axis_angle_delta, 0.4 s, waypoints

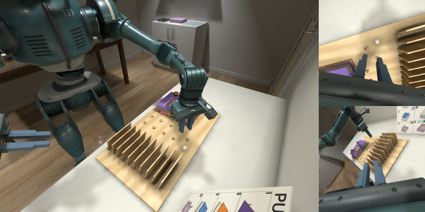R 415 -164 236, 26 87 -42, 80 -43 -41, 12. L 549 215 103, -2 0 -100, -31 -95 1, 24. Base. Camera 777 -105 522, -59 50 -63, 66 75 -2

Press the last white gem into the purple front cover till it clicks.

right position: 0.0 0.0 0.0
left position: 2.4 -1.9 -3.1; rotation: -0.21 -0.27 -0.94 1.2
base: 0.0 0.0 0.0
